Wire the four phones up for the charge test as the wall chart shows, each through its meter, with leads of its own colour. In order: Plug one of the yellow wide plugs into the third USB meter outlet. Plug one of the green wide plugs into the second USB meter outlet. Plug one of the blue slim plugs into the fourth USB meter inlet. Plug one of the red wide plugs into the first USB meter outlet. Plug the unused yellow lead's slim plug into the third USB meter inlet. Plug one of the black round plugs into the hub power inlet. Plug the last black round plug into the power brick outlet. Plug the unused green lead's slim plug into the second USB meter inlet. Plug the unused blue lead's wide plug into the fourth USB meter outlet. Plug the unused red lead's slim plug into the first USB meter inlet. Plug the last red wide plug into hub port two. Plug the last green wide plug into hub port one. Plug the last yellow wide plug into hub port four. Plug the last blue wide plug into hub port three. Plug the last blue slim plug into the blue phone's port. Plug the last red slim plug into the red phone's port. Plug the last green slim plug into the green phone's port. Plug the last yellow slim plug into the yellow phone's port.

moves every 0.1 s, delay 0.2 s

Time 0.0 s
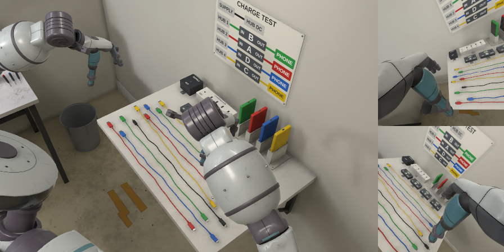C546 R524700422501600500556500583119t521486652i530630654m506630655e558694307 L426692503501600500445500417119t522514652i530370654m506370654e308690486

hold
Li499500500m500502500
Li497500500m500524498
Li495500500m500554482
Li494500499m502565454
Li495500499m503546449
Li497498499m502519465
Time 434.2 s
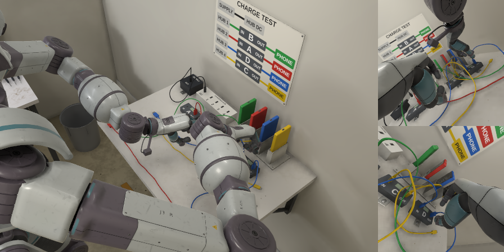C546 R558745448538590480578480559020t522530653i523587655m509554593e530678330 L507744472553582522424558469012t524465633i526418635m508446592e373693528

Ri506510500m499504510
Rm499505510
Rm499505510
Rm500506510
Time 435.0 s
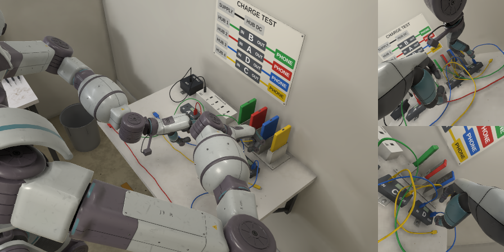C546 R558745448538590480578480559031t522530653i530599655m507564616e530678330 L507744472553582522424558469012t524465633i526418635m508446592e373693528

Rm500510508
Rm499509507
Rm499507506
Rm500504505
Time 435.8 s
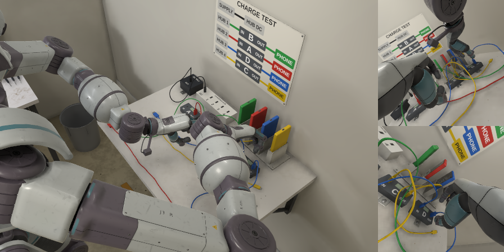C546 R558745448538590480578480559040t522530653i530599655m506582635e530678330 L507744472553582522424558469012t524465633i526418635m508446592e373693528

Rm500503504
Rm500503504
Rm500503504
Rm500503504
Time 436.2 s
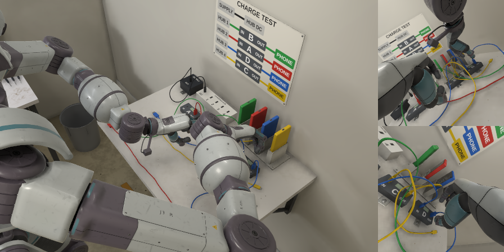C546 R558745448538590480578480559042t522530653i530599655m506586642e530678330 L507744472553582522424558469012t524465633i526418635m508446592e373693528

Rm500503504
Rm500503504
Rm500504504
Rm500504504
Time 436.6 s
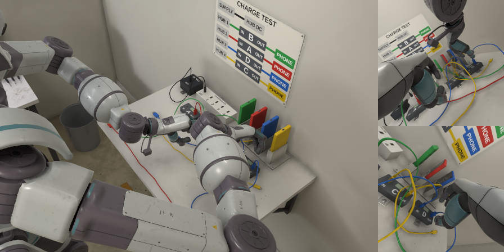C546 R558745448538590480578480559044t522530653i530599655m506590647e530678330 L507744472553582522424558469012t524465633i526418635m508446592e373693528

Rm500504503
Rm500505503
Rm500504503
hold
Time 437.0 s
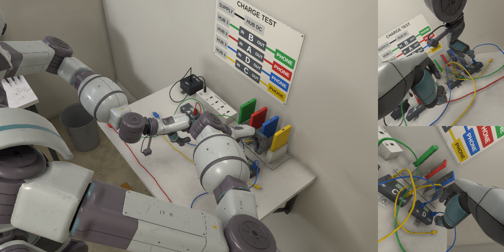C546 R558745448538590480578480559047t522530653i530599655m506595652e530678330 L507744472553582522424558469012t524465633i526418635m508446592e373693528

R500499500
R497493501
R494485503e503493503
R489473506e505490506
R485465507e505488507
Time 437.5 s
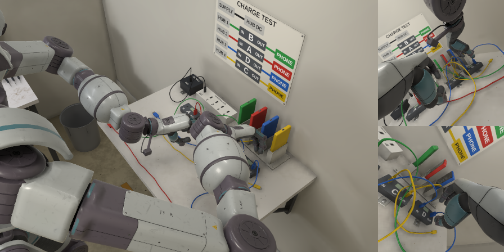C546 R557744448538590480578480559049t522530653i530599655m506599654e530678330 L507745472553582522424558469012t524465633i526418635m508446592e373693528

R482463504501500502500e505489502
R482468497502500506500e504489493
R485481488504500511500e501491479
R488491481507499514500e498492467
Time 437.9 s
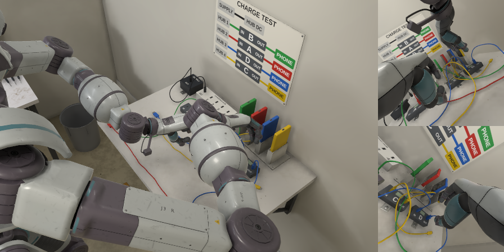C546 R551732450537591481578480559049t522530653i530599655m506599654e532673332 L507744472554582522424558469012t524465633i526418635m508446592e373693527

R490499476508499516500
R489503474508499517500
R489502475508499517500
R490501476508499515500
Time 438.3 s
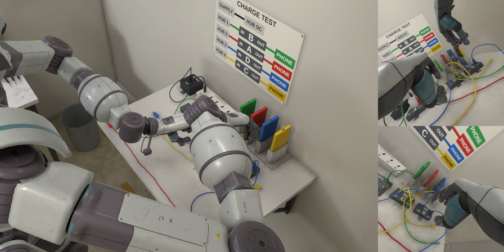C546 R545727444521597489580489559049t522530653i530599655m506599654e532670320 L507745472553582522424558469012t524465633i526418635m508446592e373693527

R493502484505499510500
R497501493502500505500
hold
hold
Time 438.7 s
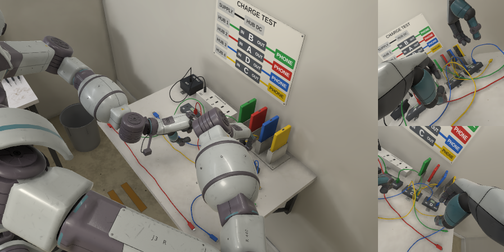C546 R540728436502600499581499559049t522530653i530599655m506599654e529668305 L507744472553582522424558469012t524465633i526418635m508446592e373693528

hold
hold
hold
Rt500499500i500502500
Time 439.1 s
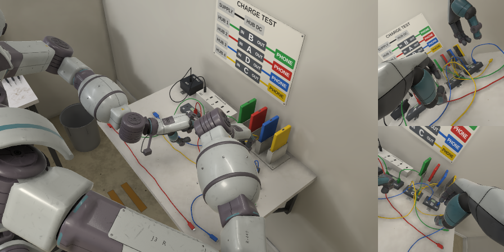C546 R540728436501600499581500559049t522530653i530599655m506599654e529668305 L507745472553582522424558469012t524465633i526418635m508446592e373693528

Rt499490502i498509501m500489496
Rt499474502i495519501m500468477
Rt500464499i493521499m502460454
Rt501471498i494519497m502472450
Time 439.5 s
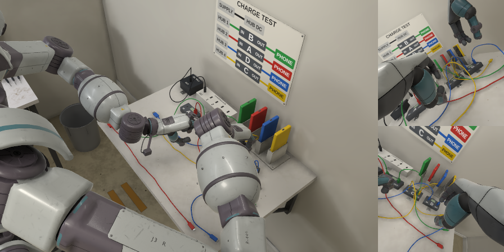C546 R540728436501600499581500559052t521527654i529603655m506596653e529668305 L507744472553582522424558469012t524465633i526418635m508446592e373693527

Rt501481497m502489466
Rm500499487
Rm500499495
hold
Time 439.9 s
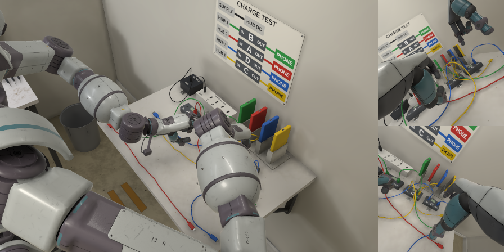C546 R540728436501600499581500559083t522488652i522629653m508555596e529668305 L507744472553582522424558469012t524465633i526418635m508446592e373693528

Lt500501501i499498502
Lt501509510i498489512
Lt501522519i496471519
Lt501535518i497461514
Lt498535508i499469503
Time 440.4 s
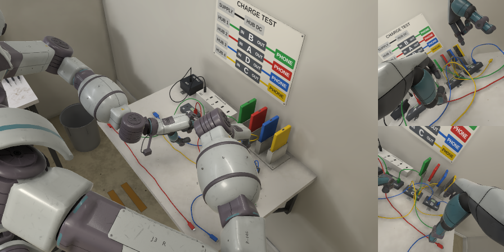C546 R540728436501600499581500559085t522486652i521629653m508554593e529668305 L507745472553582522424558469023t525471640i524410645m508446592e373693528

Lt497524500i500486498
Lt497512497i500495498
Lt498505498i500494498
hold
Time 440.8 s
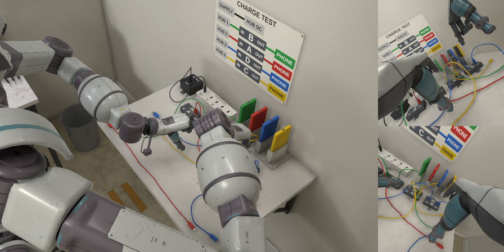C546 R540728436501600499581500559085t522486652i521629653m508554593e529668305 L507745472553582522424558469079t523511653i522376655m508446592e373693528

hold
hold
hold
R491501486t500502501i500499501 L498490493492500500500t501494502i500503501
R480502471t500505501i500495501e492492472 L496480485484501501500t501491502i500506501
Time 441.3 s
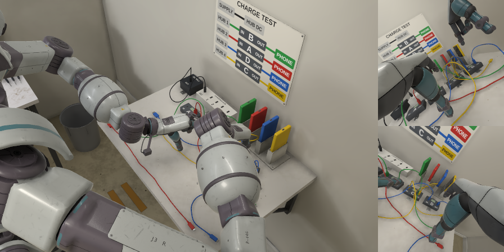C546 R540728436501600499581500559085t522486652i521629653m508554593e529668305 L507745472553582522424558469084t521514651i522373654m508446592e373693528

R473503459501500500500t500508501i500492502e488489461 L495473480480501501500t500489502i500509501
R470503457t500510501i500492501e486488459 L494475478480501501500t500489501i500509500
R470505456t500511501i500494499e484488459 L494481477480501501500i500509500
R471504457i500496498 L495484478480501501500t500497498i500510499
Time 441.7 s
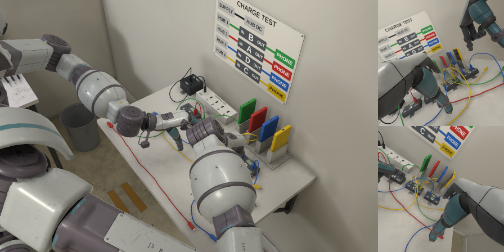C546 R532729424501600500581499559074t522492653i522618656m508554593e524664291 L506737465553585504424549459069t521504654i522382655m508446592e371690529

R471509458 L494491476480501501500t500498498i500510500e496500500
R472516459t500502498i500496499 L493494473480501501500t500495499i500510500
R475525463t500505499i500493500 L493497471480501501500t500492500i500510500
R478534468t500509500i500490496 L493500470480501501500t500490500i500511500
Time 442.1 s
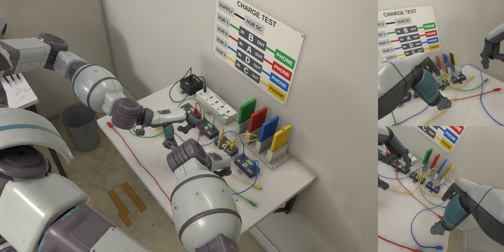C546 R520732406501600500581499559060t522502654i522612655m508554593e516659275 L503731454552583479423535447055t522496653i522395655m508446592e369691529

R481541472500499501500t500509498i501490490 L494501469480501501500t499489500i500511500
R483543476t501510492i502491485 L494501470480501501500t500489500i501511500e495513492
R486539478t501510484i502492485 L493501470479500501500t500490500i501510500e494513491
R487533482t502509482i502491491 L492502470480500501500t500490500i500505500e492516490
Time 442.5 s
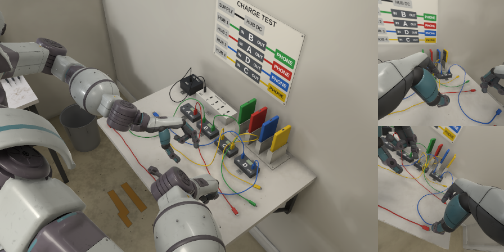C546 R512744395501600500580499560046t522511653i522600650m508554593e511659269 L500731442550576459421520441039t521486653i522407655m508446592e367695527

R492519489t501507488i501491496 L492502469480501500500t500490500i500505500e492518488
Rt500508495i501490500 L493502471482501500500t500490500i500504500
R501500500t500509499i501495500 L496501482488501500500t500500499i500503500
Rt500508500i501495500 Lt500496499i501508499m500500499
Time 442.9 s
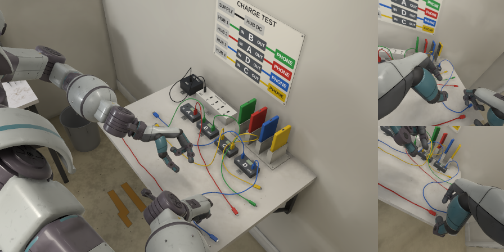C546 R506757387500600500580500560025t524525634i525586635m508554593e508661265 L497731427549560436421500439019t521472653i523417655m508446592e364703522

Rt500506500i500496500 L500500501499500500500t500498500i500501500m500500501
Rt500507500i500496500 L500500501m500500501
Rt501501498i501496498m500500499 Lt500497500
Rt500497500i500499500m500501500 Lt500497499i500503499m500500499
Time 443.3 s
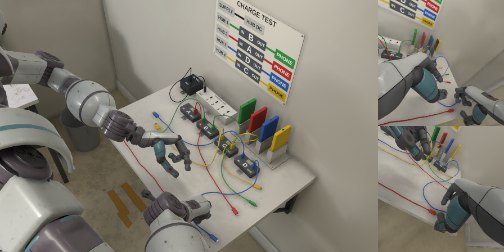C546 R507757387500600500580500560012t524534634i526580635m508554593e508661265 L496731424549555432421495439013t522468653i523422655m508446593e363704521

Rt500499500 Lt500499500i500499500m500500499
Rt500503501 Lt500499500m500499500
R500502500t500501500i500499500 L501501499m500500501
R499511500t500507497i501492497m500500497 L501507494
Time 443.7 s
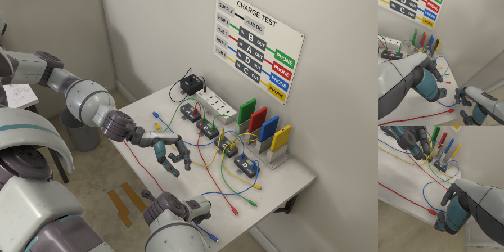C546 R507757387500600500580500560011t524535633i526578635m508555593e508661265 L496731424549555432421495439011t522465653i523421655m508446592e363704521

R498521500t500501500i500501500m500499500 L502514489
R498525499t500501501i500503501m500500501e501512508 L502518486
R499522499500500499500e502510507 L502517486
R500516500 L501511491
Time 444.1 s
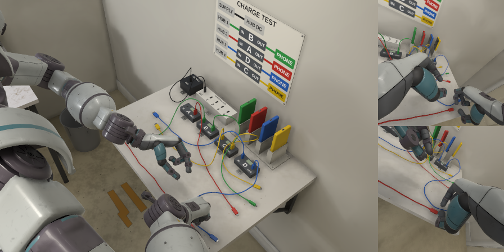C546 R506761387500600500580500560004t524539632i527574634m508554591e508663266 L497734422549555432421495439012t522465653i523420655m509446593e364707519

R499512500
hold
R500502500
hold
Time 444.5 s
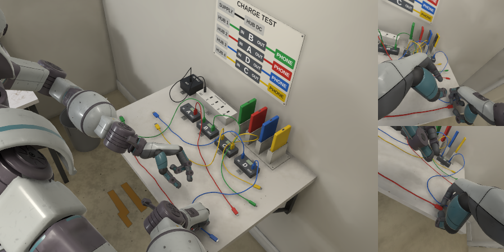C546 R506768387501600500580499560008t524538634i527578636m508555593e509666268 L498738418549555432421495439011t522465653i523420655m509446593e364711515

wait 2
Rt500504500i500496500
Rt500505500i500495500
Rt500505500
Ri501495500
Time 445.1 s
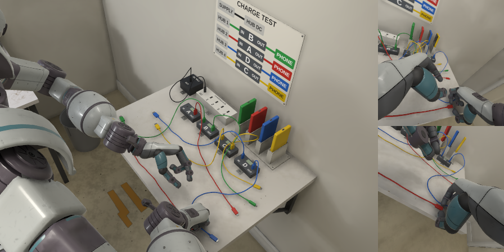C546 R506769387501600500580499560007t524539634i527578636m508555593e509667268 L497738418549555432421495439011t522465653i523420655m509446593e364711515

Rt500503500i501495500
Ri501495500
Rt500499499i500499499
Rt500503498i500496498m500500499
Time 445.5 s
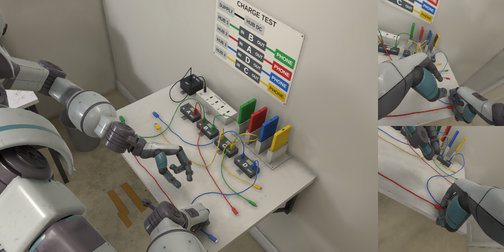C546 R506769387501600500580499560000t524544634i527572636m508555593e509666268 L497738418549555432421495439011t522465653i523420655m509446593e364711515

R500498500i500496498m500500496
R501493501t500504498
R504489504503500503500i501495498m500500496
R508487507508500506500t501505498m500500496
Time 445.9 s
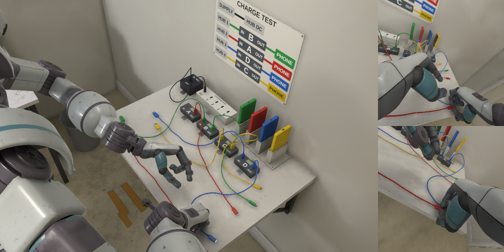C546 R506768387501600500580499560000t524544633i527571635m508555591e509666268 L497738418549555432421495439011t522465653i523420655m509446593e364711515

R511487509512500509500t501506497i501494497m500500496 L504508494
R512488510514500510500 L511521484e512514484
R512489511514500511500t501507497i501493497m500500496 L515530477e516521477
R513489510513500510500 L516529478500499500500e515521476
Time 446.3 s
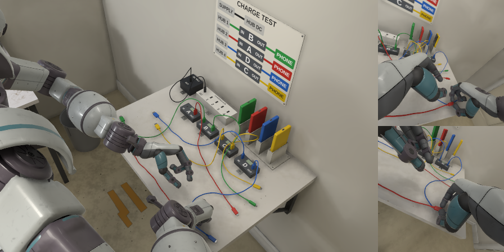C546 R508764390494599509580500560000t524544633i527571636m508555586e508661265 L498739418549555432421495439011t522465653i523420655m509446593e365712515

R509492508510500507500t501508496i501492496m500500497 L511522484
R505495504506500503500t502509496i502491496m500501497 L505510493
hold
hold
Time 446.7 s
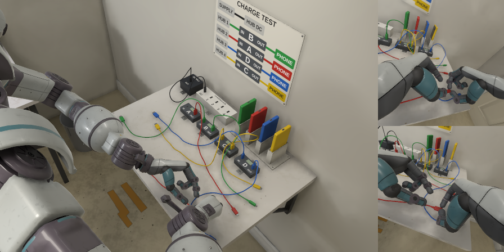C546 R512759395482595525580500560000t524544633i527571636m508555582e507656262 L504750409549555432421495439011t522465653i523420655m509446593e371719506

L500500500
hold
hold
hold
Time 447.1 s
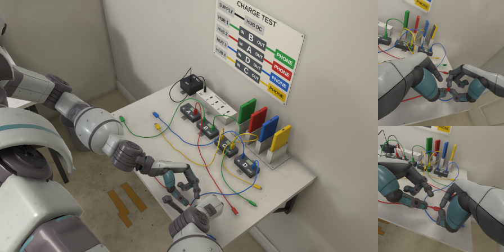C546 R512759395481594527580499560000t524544634i528570636m508556580e506656262 L504751409549555432421495439011t522465653i523420655m509446593e371720505

Ri501492495m500500499
L500505497498497498500
L500513492495493495500
L500519487494491494500
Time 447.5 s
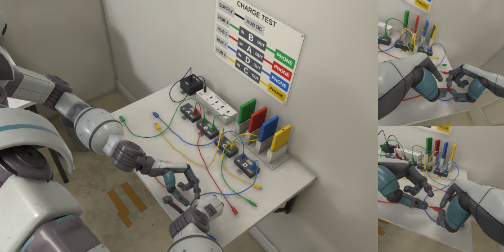C546 R512759395481594527580499560000t524544634i528570636m508556580e506656262 L504751409549555432421495439011t522465653i523420655m509446593e371720505

L503517486495493495500
L506512488497496497500e495517474
L507508491e502509485
L506505495500499499500e504504492
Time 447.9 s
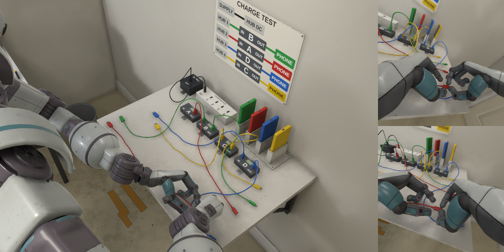C546 R512759395481594527580499560000t524544634i527570636m508556579e506656262 L505757405558547434427495432011t522465653i523420655m509446593e363731493

hold
hold
hold
hold
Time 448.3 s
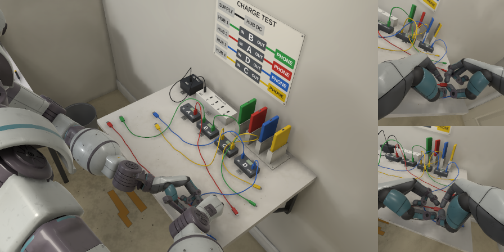C546 R513759395481594527580499560000t524544634i527570636m508556579e506656262 L507759402560546434428496431011t522465653i523420655m509446593e364733489

hold
L501501500501502499500i500501500
L501501500501505498500t499496500i500505500
hold
